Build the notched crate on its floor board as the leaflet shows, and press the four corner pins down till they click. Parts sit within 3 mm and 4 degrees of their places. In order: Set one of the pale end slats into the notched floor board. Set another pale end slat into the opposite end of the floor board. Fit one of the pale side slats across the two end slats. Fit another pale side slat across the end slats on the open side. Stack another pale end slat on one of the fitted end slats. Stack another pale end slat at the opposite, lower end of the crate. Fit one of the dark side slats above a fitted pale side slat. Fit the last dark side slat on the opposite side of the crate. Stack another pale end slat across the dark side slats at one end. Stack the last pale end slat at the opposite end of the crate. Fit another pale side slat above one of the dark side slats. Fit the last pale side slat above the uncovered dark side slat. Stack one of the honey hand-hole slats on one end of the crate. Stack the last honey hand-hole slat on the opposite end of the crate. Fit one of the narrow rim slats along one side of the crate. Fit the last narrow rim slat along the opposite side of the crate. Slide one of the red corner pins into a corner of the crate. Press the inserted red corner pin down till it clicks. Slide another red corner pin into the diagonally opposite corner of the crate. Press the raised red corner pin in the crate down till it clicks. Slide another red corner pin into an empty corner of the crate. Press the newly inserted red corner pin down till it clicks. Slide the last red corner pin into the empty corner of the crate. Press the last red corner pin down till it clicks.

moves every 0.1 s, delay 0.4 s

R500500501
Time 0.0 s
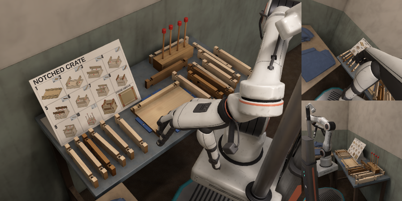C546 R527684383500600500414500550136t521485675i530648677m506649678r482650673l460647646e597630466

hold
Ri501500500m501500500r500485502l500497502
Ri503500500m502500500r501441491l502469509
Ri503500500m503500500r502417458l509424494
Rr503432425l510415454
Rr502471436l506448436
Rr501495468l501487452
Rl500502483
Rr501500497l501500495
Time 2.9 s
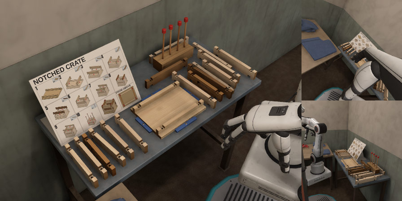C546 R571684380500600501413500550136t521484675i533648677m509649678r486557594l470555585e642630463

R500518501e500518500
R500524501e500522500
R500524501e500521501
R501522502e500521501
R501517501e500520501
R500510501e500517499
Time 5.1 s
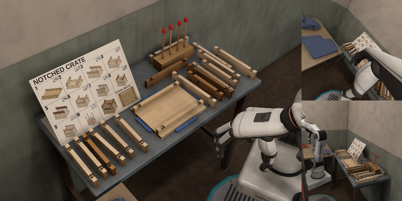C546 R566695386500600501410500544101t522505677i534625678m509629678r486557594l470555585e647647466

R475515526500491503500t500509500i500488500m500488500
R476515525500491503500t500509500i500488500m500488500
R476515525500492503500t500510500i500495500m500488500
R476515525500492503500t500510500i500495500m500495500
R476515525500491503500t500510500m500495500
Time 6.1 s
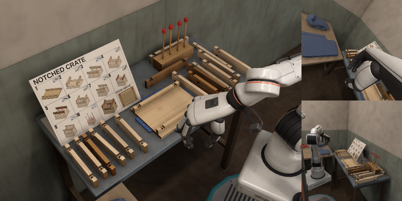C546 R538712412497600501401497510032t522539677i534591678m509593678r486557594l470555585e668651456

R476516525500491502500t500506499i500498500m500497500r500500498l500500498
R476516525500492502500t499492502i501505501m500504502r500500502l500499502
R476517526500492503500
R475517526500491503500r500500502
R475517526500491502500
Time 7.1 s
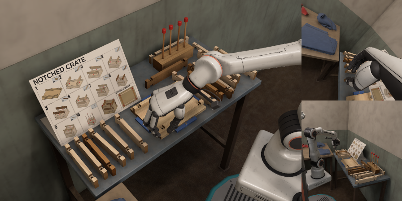C546 R511730438493600498403493476026t521543676i534590678m509590678r486557594l469555585e646643438

R477518524499491502500
R477518523499491502500
R478518523500492502500
R479518523500492501500
R480517521500492501500
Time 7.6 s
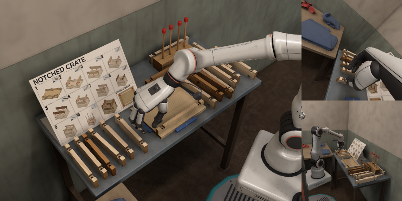C546 R498739451492600496409492460026t521543676i534590678m509590678r486557594l469555585e624642443

R483517518500493501500
R486516515500494502500
R490514511500496502500
R494512508500497501500
R498511504
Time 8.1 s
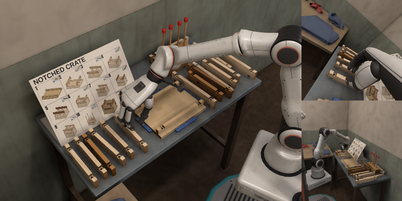C546 R485750463492599494417490445026t521543676i534590678m509590678r486557594l469555585e603648453

R499509502
R501505500500500500500
R501501500
hold
hold
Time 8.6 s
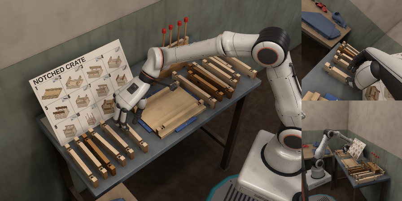C546 R480758469491599493422488439026t521543676i534590678m509590678r486557594l469555585e593653459

hold
hold
R502498500
hold
R501498500
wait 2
R502507500
R502516499
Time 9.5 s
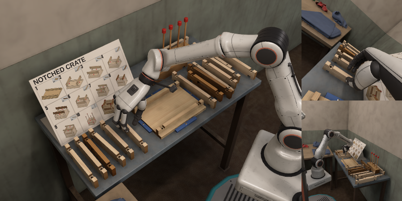C546 R480759469491599493422489439026t521543676i534590678m509590678r486557594l469555585e593653459

R502520499499499500500
R502518499t500502500i500498500m500497500
R502511500500500499500t500505500i500496500m500495500
R502504500i500496500m500495500
Rt500504500i500496500m500495500
Rt500504500i500496500m500495500
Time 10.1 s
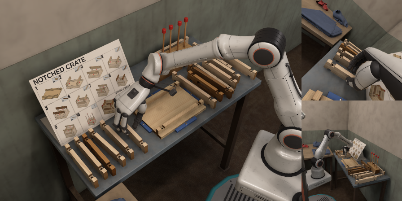C546 R480765468491599492422488438026t521543676i534590678m509590678r486557594l469555585e591655460

Ri500496500m500494500
Rt500499500i500495500m500500499
Rt501505498i499498499m500497498l501500499
Rt502516495i499495498m499493496r500500496l501501497
Rt503526491i498491496m499488495l501501496
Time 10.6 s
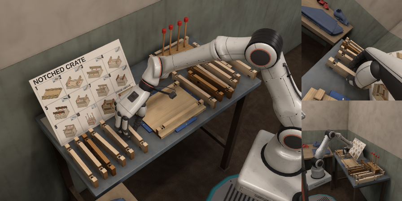C546 R481768468492599492422489438014t521548677i534584678m509583678r486557594l469555585e589655461

Rt503527491i498488496m499487495r500500496l501501496
R501497500t502526491r500500496l501501496
R502488501r500500496
R505479504500499500500m499487494r500501496l500501497
R513473513501498499500r500501496l500501497
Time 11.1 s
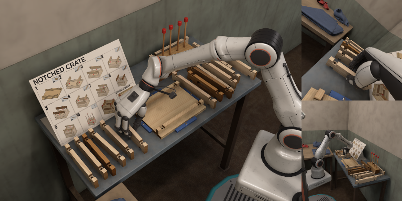C546 R481768468492599492422489438011t522550676i534582678m509581678r486557591l470556582e589655461

R522474522501498498500
R529477529501498498500r499501496l500501497
R533482533501498498500
R531488532501498497500r500501497l500501497
R526494527501498497500r500502498
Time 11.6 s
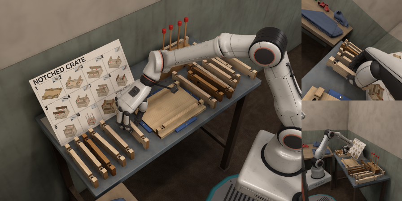C546 R483761471493599493423490437010t522550676i534582678m508581678r486558585l470558577e593653460

R516502517
R508508507501499498500
R503508501
hold
hold
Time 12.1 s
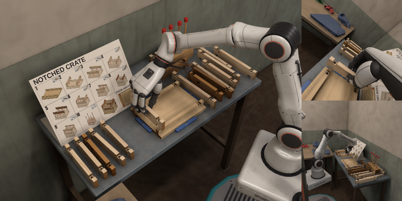C546 R498753487495600494425493434010t522550676i534582678m508581678r486559580l469559573e601650462

hold
hold
R502501500500500501500
R502504500500500502500
R502505500
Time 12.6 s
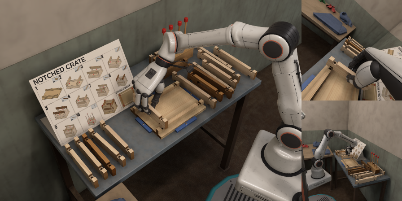C546 R500755488497600495425495434010t522550676i534582678m508581678r486560580l469559572e600651463

R502505500501500501500
R502504500
R501503500
R501504500t501525491i497487495r499501499
R501505500
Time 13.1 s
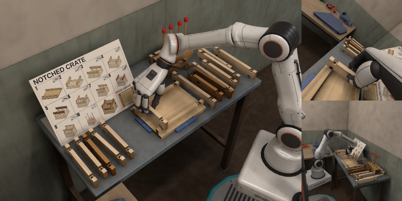C546 R500757489496600495425493434010t522550676i534582678m508581678r486560580l469559572e600651463

R501505500
R501504500
R501504500
R501504499
R501504499
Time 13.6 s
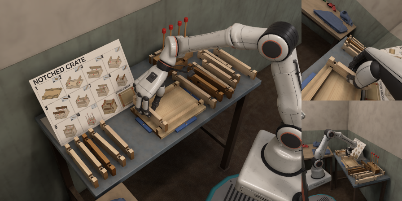C546 R500760489495600496425494434010t521550676i533582678m508581678r485561579l469559572e600651464

R501504500
R501504500t501520493i499490496m500490495
R501502500t500508498i500496499m500496499
Rt500499500i500501500m500501500
Rt500499500i499501500
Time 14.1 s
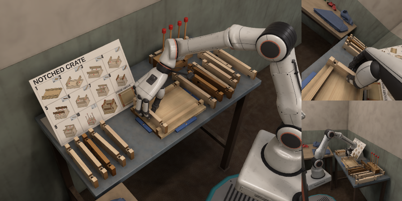C546 R500763488495600496425494434010t521550676i533582678m508581678r485561579l469559572e599652464

Rt500499500i499502500m500502500
Rt500498500i500502500m500502500
Rt500496500i500505500m500506500r500499501l500499501
Rt500495500r500500505l501498505
Rt500497500i500503500r500498505l501498504
Ri501501500r500497509l501498507
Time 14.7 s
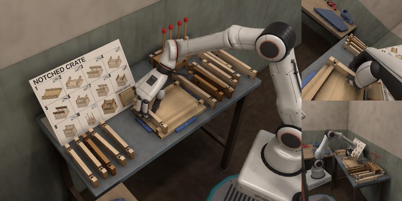C546 R500764489495600496425494434014t521548676i533584678m508583678r485561579l469559572e598652465

Rr500500506l500499505
Rr500500505l500500504
Rr500500503l501500502
Rr500500503l501500502
Rr500500503l501500502
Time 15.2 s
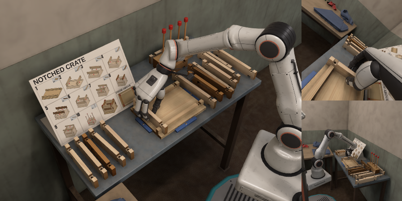C546 R500764489495600496425494434024t521543676i533589678m508589678r486558586l469557578e598652465

R501498500r500499502l501500502
R501487500499500501500
R500474499l501499501
R492466492498500503500
R481466483496500504500
R469476472494500505500
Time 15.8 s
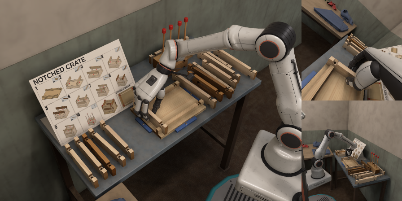C546 R500764489495600496425494434025t521543676i534589678m508589678r486558593l470556584e598652465

R460489465493501506500
R456502462493501507500
R456507462493501508500
R461511466494501508500
R468514473495501507500
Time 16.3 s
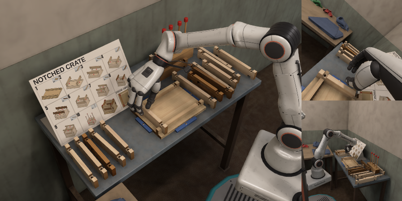C546 R492749481489599490426485434025t521543676i534589678m508589678r486557594l470555585e600651462

R481515483
R493516493498500503500
R499510498
R501504501
hold
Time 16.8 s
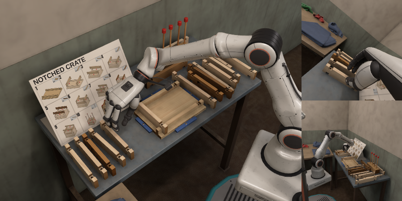C546 R469753462479596479427471438025t521543676i534589678m508589678r486557594l470555585e588656461

hold
R501510500
R501520500500501500500
R501526500
R501522500501500500500t500502500i500498500m501496499
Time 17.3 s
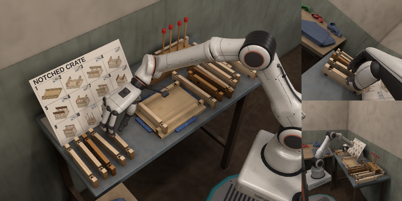C546 R467758460477595478428468438025t521543676i534589678m508589678r486557594l470555585e585658462

R501514500t500504500i500495500m501494499
R501505500t500504500
R501500500t500504500i500495500m500495500
Rt500504500i500495500m500496500
Rt500499500i500495500m500501500
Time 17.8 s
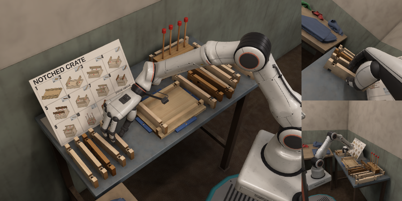C546 R467767460477595478428468439024t521544676i534589678m509588678r486557594l470555585e582661463

Rt501505499i499498499m499498499
Rt502516495i498494497m499493497r500501496l500501497
Rt503526491i498490496m499488495r500500496l501500496
Rt503527491i498488496m499488495r500500496l501501496
Rt503526491i498488496m499488495r500500496l501501496
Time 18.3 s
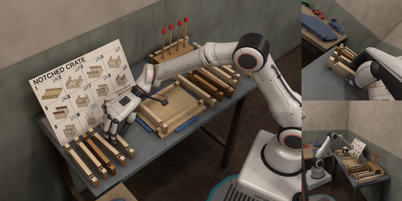C546 R467769460477595478428468438014t521547677i534582679m509583678r486557594l470555585e581661463

R501496500r500500496
R501485500r500501496l500501497
R503473502r500501496l500501497
R512464509
R522463518500500499500r500501496l500501497
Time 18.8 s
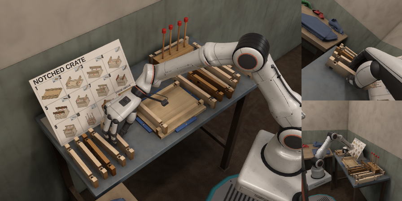C546 R467769460477595478428468438011t521550676i534582678m508581677r486557589l470556580e581662463

R534470528501500498500
R543480536501500498500
R549486540501500498500t502526491r499502498l500501498
R549489541502500497500
R549492541
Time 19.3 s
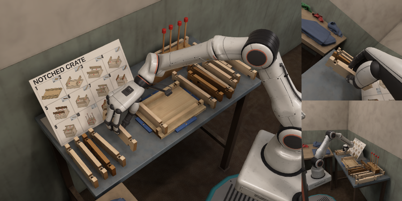C546 R471755464477595479428469438011t521549676i534581678m508581677r486558583l469558575e589656462

R550494542501499496500
R550495542501499496500
R550496541502499496500
R550498541
R550500541501499496500
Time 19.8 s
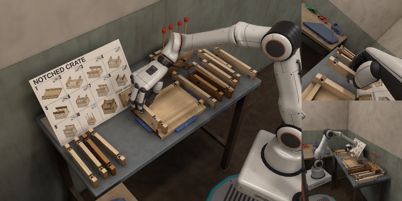C546 R495748485478596482427472438011t521549676i534581678m508581677r486560580l469560572e603650463

R549504541502500496500
R548507540502500496500
R542512534
R533517527501499497500
R519520516
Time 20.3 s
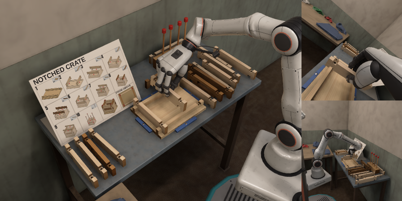C546 R522746507482597484426476437010t521549676i534581678m508581677r486560580l469560572e612649468

R507518506
R502511500
R501503499501500499500
hold
hold
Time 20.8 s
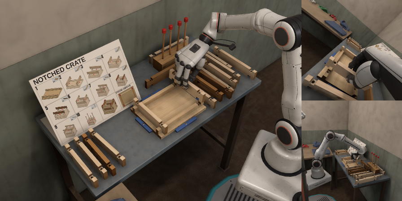C546 R541753523485598485426479437010t521549676i534581678m508581677r486560580l469560572e614651475

hold
hold
hold
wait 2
R500501499
R499503499
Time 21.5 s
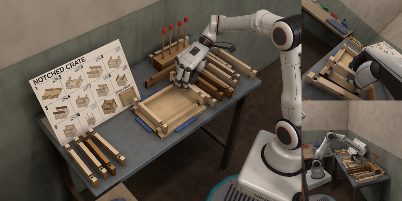C546 R542756523486598486425481436010t521549676i534581678m508581677r486560580l469560572e614651476

R499504498501500500500
R499504498
R500504499
R501505499
R501505499t501526491r500501499
R501504499
R501504500
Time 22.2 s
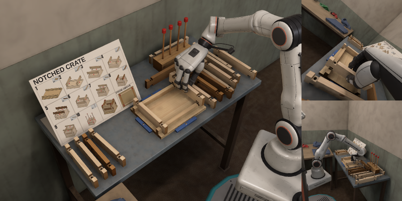C546 R541758523486598487425481436010t521549676i534581678m508581677r486560580l469560572e613652476

R501504500
R500504500
R500504499
R500504499
R500506499
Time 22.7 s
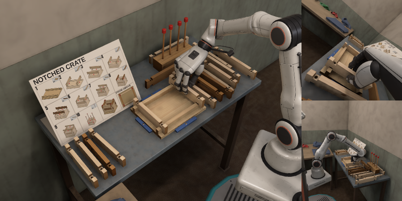C546 R541761523486598487425481436010t521549676i534581678m508581677r486561579l469560572e613652478

R500505500
R501504499t501517494i498492497m500492496
Rt500504499i500498499m500498499
Rt500499500i500501500m500501500
Rt500499500i500502500m500501500
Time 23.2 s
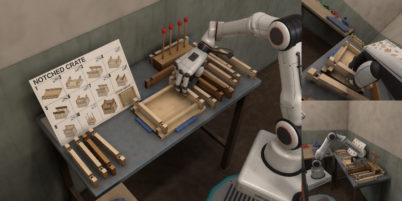C546 R541764523486598487425481436010t521549676i534581678m508581677r486561579l469560572e612653479

Rt500498500i500502500m500502500
Rt500498500i500502500m500502500
Rt500496500i500503500m500504500
Rt500498500i500503500r500499502l500499502
Ri500503500m500503500r500499505l501498505
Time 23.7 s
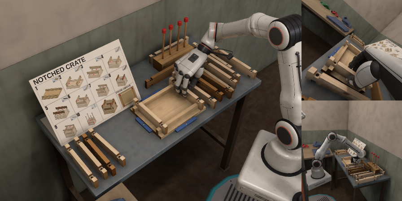C546 R541765523486598487425481436014t521547677i534583678m509583678r486561579l469560572e612653479

Rt501501500r500498505l502496506
Rr500498509l501498507
Rr500499506
Rr500501505l500500504
Rr500500503
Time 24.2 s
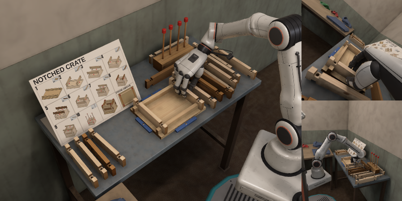C546 R541765523486598487425481436022t520544677i534587678m509587678r486560582l469558574e612653479

Rr500500503l501500503
R501496500r500499502
R501484500r500499502l501500502
R506474505
R520474517500500499500
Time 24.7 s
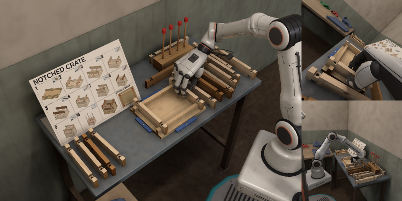C546 R541765523486598487425481436022t521545677i534588678m509588678r486558591l469556582e612653479

R534481529
R542488537501500498500
R545492540503500496500
R546495541504500494500
R546498541504500493500
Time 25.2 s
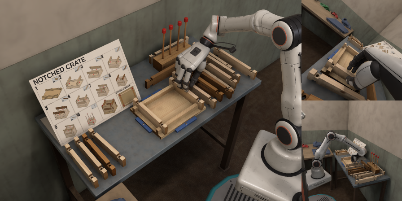C546 R545756526487598487425482436022t521545677i534588678m509588678r486557594l470556585e615652477

R546499541505501493500
R547500541505501493500
R546500541505500493500
R546501541506500492500
R546502540506500492500
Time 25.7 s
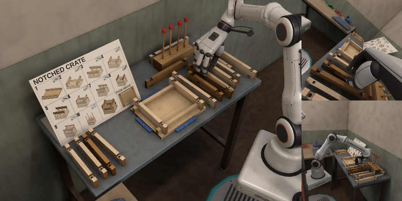C546 R568752548493599492425489435022t521545677i534588678m509588678r486557594l470556585e620655485

R544504538505500493500
R539505534505500494500
R531507528504500495500
R518510515503500496500
R507513506
